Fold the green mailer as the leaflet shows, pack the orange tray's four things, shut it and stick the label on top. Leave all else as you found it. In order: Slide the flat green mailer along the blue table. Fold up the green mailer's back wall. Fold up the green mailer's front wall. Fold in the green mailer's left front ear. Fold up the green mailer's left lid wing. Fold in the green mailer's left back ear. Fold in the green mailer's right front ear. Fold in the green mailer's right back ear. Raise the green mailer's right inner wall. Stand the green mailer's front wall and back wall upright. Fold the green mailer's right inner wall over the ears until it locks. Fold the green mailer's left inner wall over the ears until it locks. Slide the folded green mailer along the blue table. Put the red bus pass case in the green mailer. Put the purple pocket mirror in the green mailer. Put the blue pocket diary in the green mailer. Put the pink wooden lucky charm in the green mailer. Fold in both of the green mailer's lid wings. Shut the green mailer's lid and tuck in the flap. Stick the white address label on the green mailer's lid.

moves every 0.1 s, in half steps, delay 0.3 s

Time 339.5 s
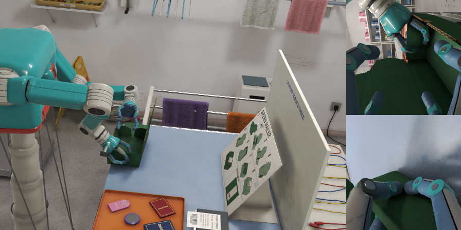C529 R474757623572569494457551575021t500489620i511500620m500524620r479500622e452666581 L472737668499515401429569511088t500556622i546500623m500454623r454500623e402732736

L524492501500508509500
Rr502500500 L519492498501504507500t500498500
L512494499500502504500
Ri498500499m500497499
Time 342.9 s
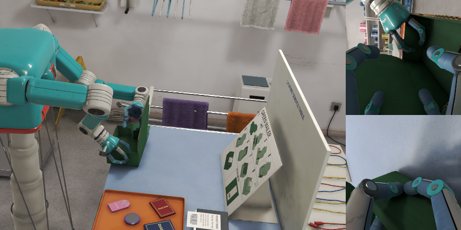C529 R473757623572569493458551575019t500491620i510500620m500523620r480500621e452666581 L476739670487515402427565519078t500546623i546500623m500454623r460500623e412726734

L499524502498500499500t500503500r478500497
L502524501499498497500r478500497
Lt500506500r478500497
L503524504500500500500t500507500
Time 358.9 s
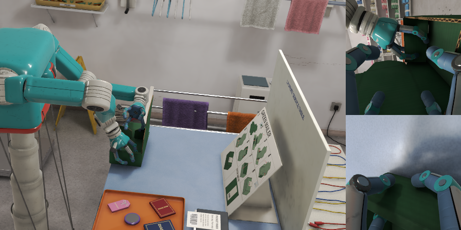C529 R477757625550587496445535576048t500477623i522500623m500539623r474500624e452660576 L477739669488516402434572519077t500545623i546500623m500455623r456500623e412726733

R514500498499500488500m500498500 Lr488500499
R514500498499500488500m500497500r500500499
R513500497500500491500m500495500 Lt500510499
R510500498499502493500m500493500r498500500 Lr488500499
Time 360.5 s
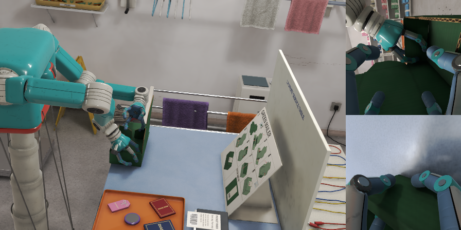C529 R481758625560580495450543575034t500480623i521500623m500527624r478500623e452663577 L477739669488516402434573519078t500546623i546500623m500455623r454500623e412726733

R499498502500500491500t500505500i495500500m500500501
R499498502500500491500t500501499i495500500
R499498502499500493500t500504498i495500498m500495499r507500498
R500498504499500493500t500512493i484500491m500481492r519500491
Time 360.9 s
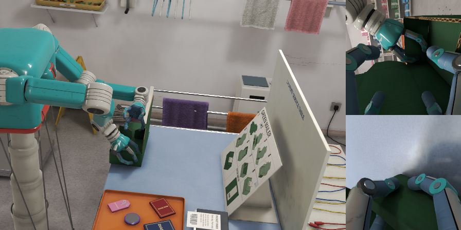C529 R481757625564576495452546575029t500485624i516500623m500528623r479500624e452664578 L477739668488516402434573519078t500546623i546500623m500455623r454500623e412726733

R500498504501500494500t500520488i474500482m500471485r529500483
R500498504500500496500t500521486i471500478m500472483r529500481
R499498506i474500480m500483491r524500484
Rt500518488m500485492
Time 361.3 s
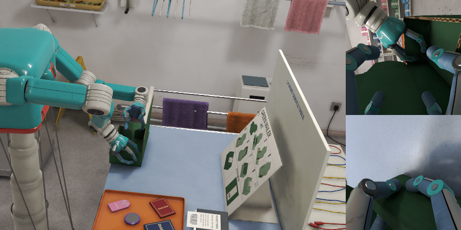C529 R481757625568573494454548575014t500489622i511500622m500516619r486500621e452666579 L477739668488516402434573520078t500546623i546500623m500455623r454500623e412726733

Lr490500498
Ri475499481 Lt500509500
hold
hold
Ri475499481m501485492r523498485 Lr489500499
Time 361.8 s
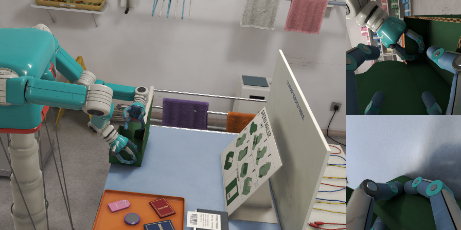C529 R481757625568573494455549575011t500490621i511500621m500515619r486500621e452666579 L477739668488516402434572520078t500546623i546500623m500455623r455500623e412726733

Ri474498481m501485492r523498485 Lt500508499
Ri474498481m501485492r523498485
Ri474498481m501485492r523498484 Lr489500499
Ri474498481m501485492r523498484 Lt500508499
Ri474498481m501485492r523497484
Ri474497480m502485492r523497484
Ri474497480m502485492r523497484
Rt500515490i477497483m502488493r522497486
R499500506500500496500t500513492i479497486m502491496r518496489
R499502506t500512494i482496488m502494498r516496491
R499506506t500510494i483496489m502496498r514496492
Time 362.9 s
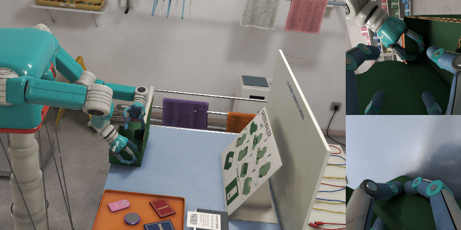C529 R481757625568573494455549575011t500490621i511500621m500515619r486500621e452666579 L477739668488516402434573520078t500546623i546500623m500455623r454500623e412726733

R499512506t501510495i484496490m502497499r513496493
R499518506500500496500i485496490m502498499r512496493 Lt500508500
R499524506t500508495i488498493m502499499r510497495 Lr490500499
R499530506500500496500t500503498i495499498m501499500r504499498
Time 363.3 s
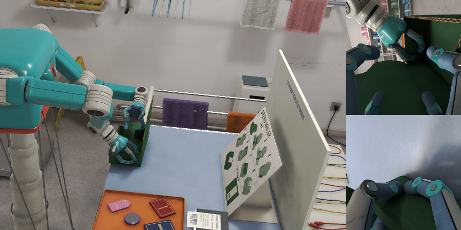C529 R481758625569572494455549575012t500490621i510500621m500515619r486500621e452667579 L477739668488516402434573520078t500546623i546500623m500455623r454500623e412726733

R499536506t500499500i501500500m500500501r499500500 Lr491500499
R499540506498500495500t500498500i502500501m500502501r499500500 Lr492500499
R500542504t500497500i504500501m500504501r497500500
R501538507i504500501 Lr493500499
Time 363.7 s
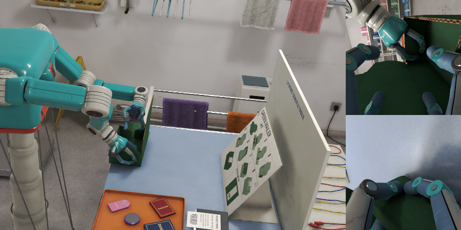C529 R481758625570572495455549574013t500489622i511500621m500515619r485500621e452667578 L477739668488516402435573520078t500546624i546500623m500455623r452500623e412725733

R501538507t500498500m500503500 Lt500507499
R502538505i502500500m500502500 Lr494500499
hold
R503536504494508486500m500501500
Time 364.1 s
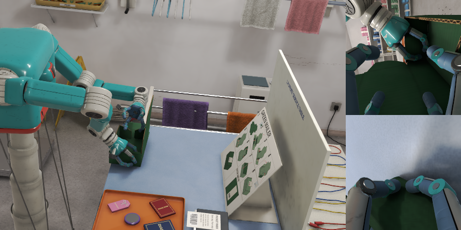C529 R481760625568573498452547574020t500485622i514500621m500519620r482500622e452668577 L477739668488516402434573520078t500546624i546500623m500455623r452500623e412725733

R503534504 Lt500508499r495500499
R503526504
R503518504
R502508505
R502498505
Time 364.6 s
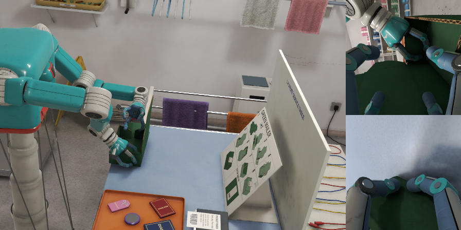C529 R481760625567574499451546574022t500485622i515500621m500520619r481500622e452668577 L477739668488516402434573520077t500545623i546500623m500455623r453500623e412726733

R502494505m500499500
R501492507e500504527
R504492506e500502522
R504496506m500497499 Lr493500500
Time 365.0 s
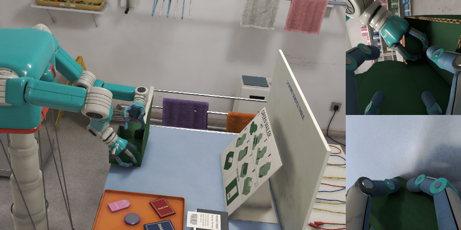C529 R481759625569572497453548574023t500485622i515500621m500521620r481500622e452668578 L477739668488516402434573520078t500546623i546500623m500455623r455500623e412726733

hold
Rm500496499
hold
R504498506499504502500 Lt500508500r493500499
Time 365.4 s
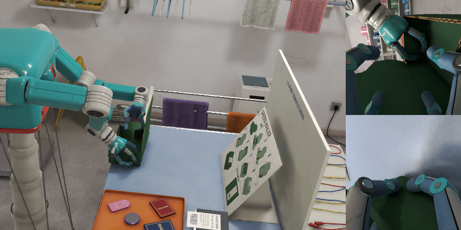C529 R481758625571570496455550574023t500485622i515500621m500521620r481500622e452667579 L477739669488516402434572520078t500546623i546500623m500455623r455500623e412726733

R504498506500504504500
R504496504499504511500m500496498 Lr492500499
R505496503500504518500
R505496503499506520500
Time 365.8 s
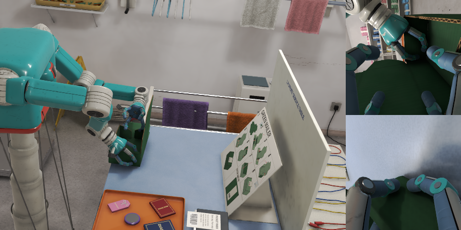C529 R481759625570571497454549574022t500485622i515500621m500520620r481500622e452667579 L477739669488516402434572520078t500546623i546500623m500455623r455500623e412726733

R504498500500508518500t500498501i503500502m500501501r497500502
R504498500500510513500t500502502i499500502m500507504r502500502
R502498501499514506500t500497501
R501498503499512502500i496500500r505500500
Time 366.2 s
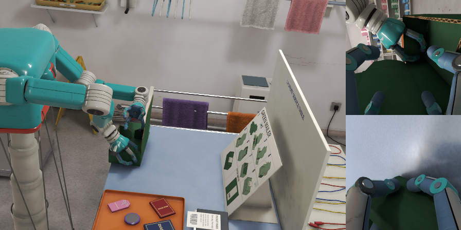C529 R481758625561579495450543575021t500485622i516500622m500520620r481500622e452664577 L477739669488516402434572520078t500546623i546500623m500455623r455500623e412726733

R502500501500510500500r500500499 Lr491500499
R500500500499506497500t500506498i494500497m500494498r507500497 Lt500507499
R500500500500502496500t500511497i488500494m500488496r512500494
R500502500497500492500t500513495i485500492m500484494r517500492
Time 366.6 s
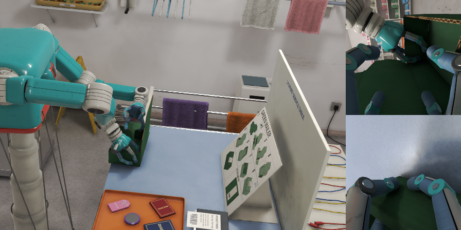C529 R481758625558581490455542579030t500482623i516500624m500526623r481500624e452664579 L477739669488516402434572519078t500546623i546500623m500455623r455500623e412726733

R499502502497500487500i485500492m500489495 Lr490500499
R498502504497500483500
R496504504498500481500m500496498 Lt500508500
R496504504497500480500m500497499
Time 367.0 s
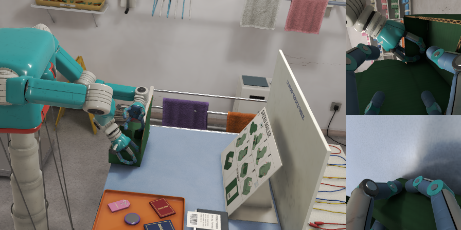C529 R481758625562578489458545579012t500489621i512500622m500515620r485500622e452666580 L477739669488516402434573520077t500545623i546500623m500455623r455500623e412726733

R497506505497500480500
Lr489500499
Rm500496498
hold
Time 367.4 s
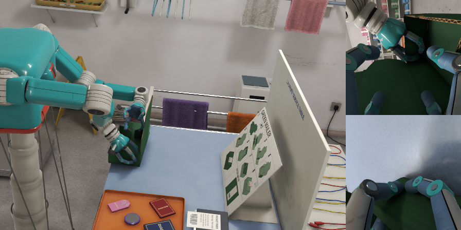C529 R481758625566575489460547579012t500489621i512500622m500515620r486500622e452666580 L477739668488516402434573520078t500546623i546500623m500455623r456500623e412726733

hold
Rt500505498i491500496m500497499r509500496 Lr489500498
R498506504t500501500i497500499m500499500r503500499
R498502504t500499500i501500500m500501500r499500500
R498500504496502482500t500498500i502500500m500502500r498500500
R499500502t500497499i503500499m500504500r496500499 Lr488500498
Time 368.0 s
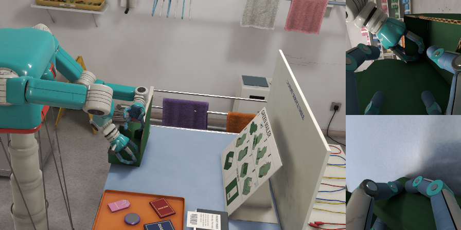C529 R481758625565575489460547579012t500489622i512500622m500515620r486500623e452666580 L477739668488516402434572520078t500546623i546500623m500455623r455500623e412726733

Rt500497499
R496504503 Lr487500499
Rr498500500
R497508501
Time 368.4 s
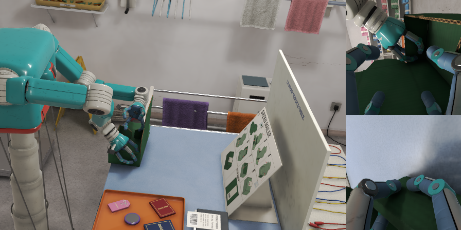C529 R482757625568572488462549579018t500486622i515500622m500518620r483500623e452666581 L477739668488516402434573519078t500546623i546500623m500455623r456500623e412726733

R497512501 Lt500507499
R496518500
R496522500
R496526500
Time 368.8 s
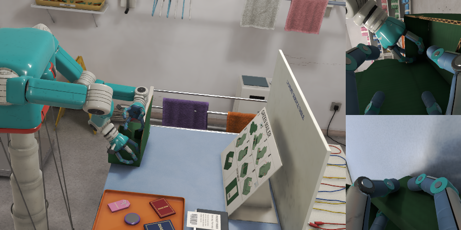C529 R482756625569571488463550578022t500485621i516500622m500520620r480500622e452667581 L477739668488516402434573519078t500546623i546500623m500455623r454500623e412726733

R496530500t500500502i498500501m500506503r502500501
Rt500501502r503500501
R498530499i497500501
Rt500504500i502500500
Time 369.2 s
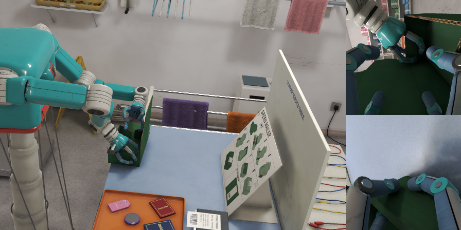C529 R481757625568572489462549579021t500485621i516500622m500519620r480500622e452667581 L477739668488516402434573519077t500545623i546500623m500455623r454500623e412726733

Rt500502500i499500500 Lr490500498
Rt500508496i488500494m500488496r513500494 Lt500508499
Rt500516490i477500486m500476488r524500485 Lt500508500
Rt500521485i470500479m500470482r531500478 Lt500509500
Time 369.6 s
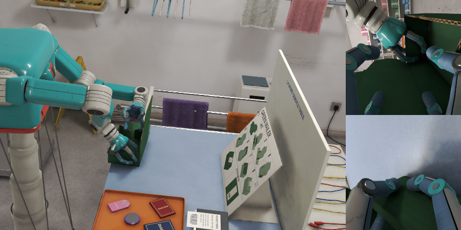C529 R481757625567574489461548579026t500486624i516500623m500525623r481500624e452667580 L476739669488516402434573519077t500545623i546500623m500455623r453500623e412726733

Rt500519487m500476486
Ri473500481m500482489r527500482 Lr490500499
hold
hold
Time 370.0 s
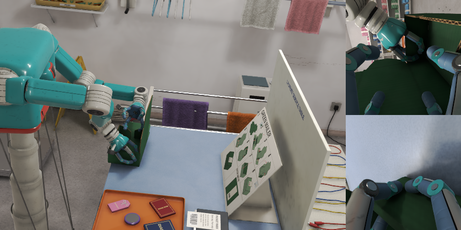C529 R481757625566574489461547579011t500489621i512500621m500513619r486500621e452667580 L476739668488516402434573519078t500546623i546500623m500455623r454500623e412726733

Lt500507499
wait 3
Rt500514492i479500487m500486492r521500487
Rt500505497i492500496m500495497r508500496 Lr491500499
Rt500499500i501500500m500501500r499500500
Rt500498500i502500500m500502500r498500500
Rt500497500i503500500m500504501r497500500
Rt500497500i503500500m500504501r496500500 Lt500508500
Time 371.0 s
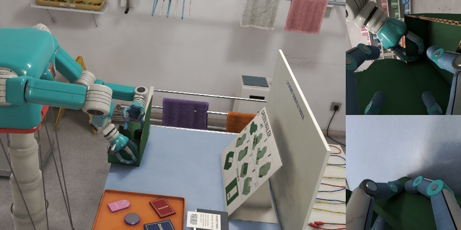C529 R481757625566574489461548579012t500488622i513500622m500513619r486500622e452667581 L476739668488516402434573519078t500546623i546500623m500455623r454500623e412726733

Ri503500500
Rm500502500
Ri502500500m500499500r499500500
Rm500496499
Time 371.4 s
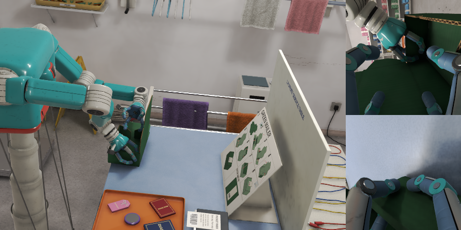C529 R481757625566574489461548579019t500485622i516500622m500517620r482500622e452667581 L476739668488516402434573519078t500546623i546500623m500455623r454500623e412726733

Ri500500499m500495499r501500500 Lr492500499
Rt500497500i502500500m500499501r499500500 Lt500507499
Rt500496501i503500501m500503503r499500501
R502524496i503500501m500504503 Lt500506499
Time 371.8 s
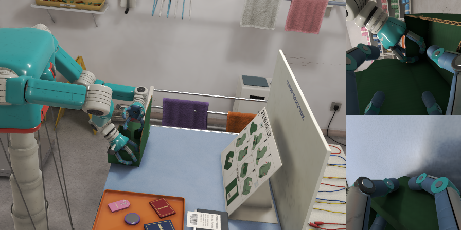C529 R481758625566574489460547579019t500484622i518500622m500516619r481500622e452667581 L476739669488516402434573519078t500547623i546500623m500455623r454500623e412726733

R502520496497502487500e498520521
R502514496t500498500m500503501r499500500e498518517
R502508496496502489500i501500500m500503501r499500500e499512511 L498520504r491500500
R502504496
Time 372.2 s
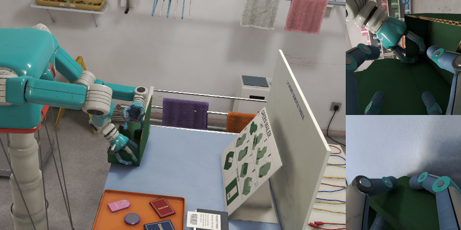C529 R481757625566574489460547579024t500480623i520500623m500518622r480500623e452666581 L476739669488516402434573519078t500546623i546500623m500455623r454500623e412726733

R501502498497500492500 Lt500507500
hold
Rm500501500 Lr491500499
Lr491500498
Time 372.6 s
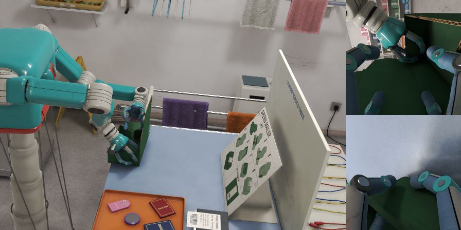C529 R481757625567573488461548579028t500479623i521500623m500520623r479500623e452666581 L477740669488516402434572519078t500546623i546500623m500455623r455500624e412726733

hold
hold
hold
L496520503499500506500
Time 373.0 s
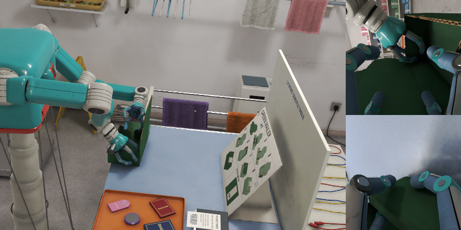C529 R481757625568573488462549578029t500479623i521500623m500521623r479500623e452666582 L477740669488516402434572519078t500546623i546500623m500455623r456500623e412726733

R500504500 Lr489500498
L494520504500500509500
L494520504499500511500r488500499
L494522504500500509500r487500499
L496522504500500509500
Lt500506499r487500499
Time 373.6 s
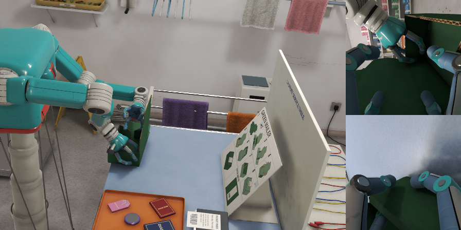C529 R481757625568573488462549578029t500479623i521500623m500521623r479500623e452666582 L476739669488515402432571520078t500546623i546500623m500455623r456500623e412726733

hold
hold
Lt500505500
R503508499 Lr487500498
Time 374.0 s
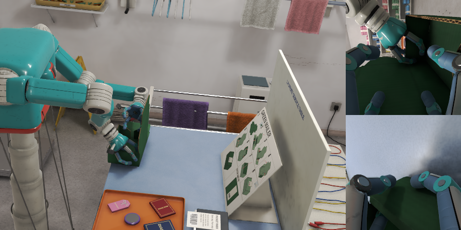C529 R481757625568572488462549578029t500479623i521500623m500521623r479500623e452666582 L476739669487515402431570520079t500547623i546500623m500455623r455500623e412726733

R503514499
R500518500
R500522500
R501528498 Lt500505500
R501530498
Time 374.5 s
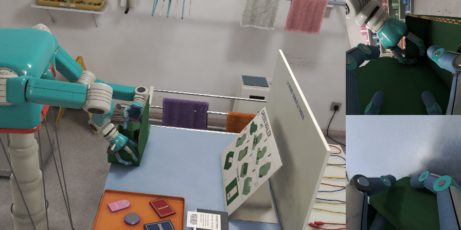C529 R481757625567573488461548579029t500479623i521500623m500521623r479500623e452666582 L476739669487515402431570520078t500546623i546500623m500455623r454500623e412726733

R502530496 Lt500504500
hold
hold
R504522497
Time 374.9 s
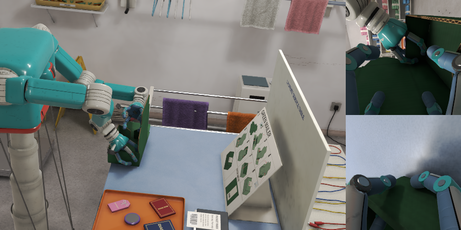C529 R481758625565575490459546579029t500479623i521500623m500521623r479500623e452666581 L476739669487515402431570520078t500546623i546500623m500455623r454500623e412726733

R504516497
R504510497
R504502497
R504500497
R503500499
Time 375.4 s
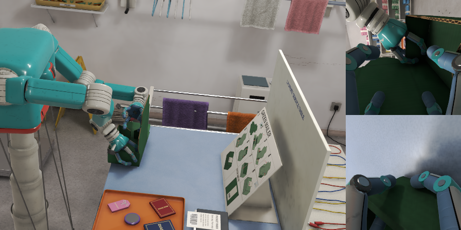C529 R481758625565575489459546579029t500479623i521500623m500521623r479500623e452666581 L476739669487515402431570520078t500546623i546500623m500455623r454500623e412726733

R503500499
hold
hold
hold
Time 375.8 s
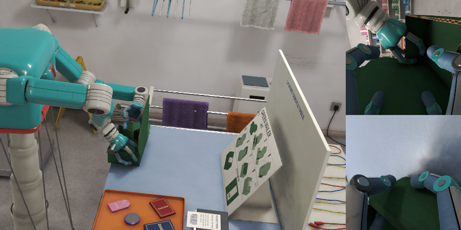C529 R481757625567573488461548579029t500479623i521500623m500521623r479500623e452666581 L476739669487516402431570520078t500546623i546500623m500455623r455500623e412726733

R500502500 Lt500503499
R499500502
R499496502
R498494504 Lr487500499
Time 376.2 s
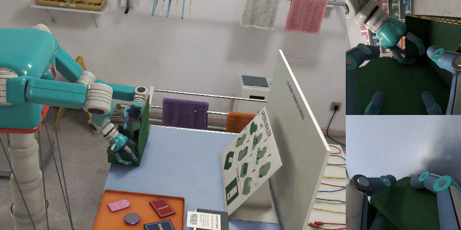C529 R481757625568572488462549578029t500479623i521500623m500521623r479500623e452666581 L476739669487515402431570520078t500546623i546500623m500455623r455500623e412726733

R498492504 L496522503t500504500
hold
R502496501
Lr487500498
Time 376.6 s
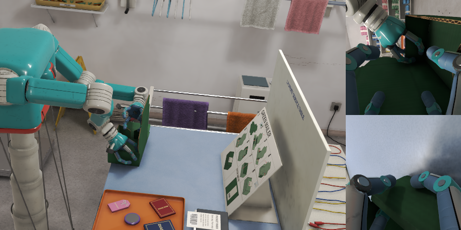C529 R480756625569572488462549578029t500479623i521500623m500521623r479500623e452666582 L476739669488516402431570520077t500546623i546500623m500455623r455500624e412726733

Lt500504501
hold
hold
Lt500503500
R503500499
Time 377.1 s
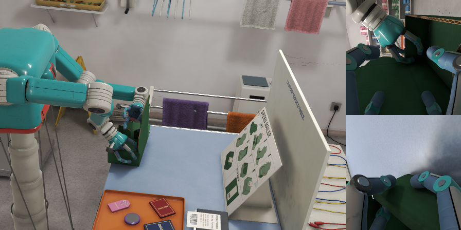C529 R480755625569571488462550578029t500479623i521500623m500521623r479500623e452665582 L476739669487516402431570520078t500546623i546500623m500455623r455500624e412726733

R504502500
hold
hold
hold
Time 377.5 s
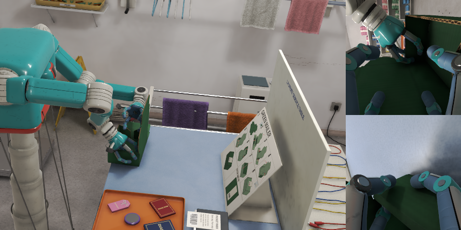C529 R481755625569571488463550578029t500479623i521500623m500521623r479500623e452666582 L476739669487516402431570520078t500546624i546500623m500455623r455500624e412726733

R502502501 Lr486500497
R502504501t500503500i497500500m500497500r504500500 Lt500502499
R500508500t500504500i496500500m500496500
R501510498t500504500m500496500r505500500
R501514498t500504500i496500500m500496500r505500500
R501518498t500504500i496500500m500496500r505500500 Lr485500498
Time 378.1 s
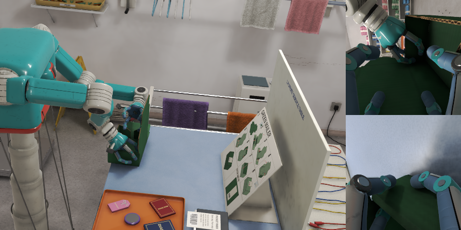C529 R481756625569571488462550578027t500480623i520500623m500521623r480500623e452666582 L476739669487516402431570520078t500546623i546500623m500455623r456500623e412726733

R501522498t500504500i496500500m500496500r505500500
R503526499t500504500i501500500m500495500r501500500
R503528499t500499500m500495500
R503530499m500495500
